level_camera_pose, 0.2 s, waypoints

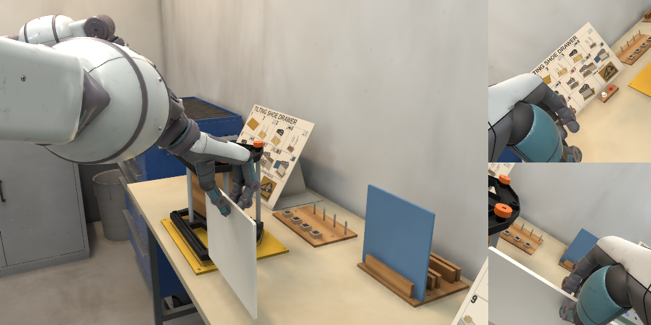R -30 321 760, 12 99 9, 90 -15 42, 1, tips 22 47 153, 34 68 154, 9 67 154. L -346 210 1445, 0 100 0, -99 0 -17, 20, tips 21 -38 153, 34 -78 155, 9 -78 154. Base. Camera 547, 0 30 96, 100 1 0
R493580440512599509590485542001t500500500i500500500m500500500 L414553611500600500401500483020t500500500i500500500m500500500 B500500500

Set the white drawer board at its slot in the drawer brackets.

R492580442510599509589487543000t502520493i498491496m499491496 Lt500500501
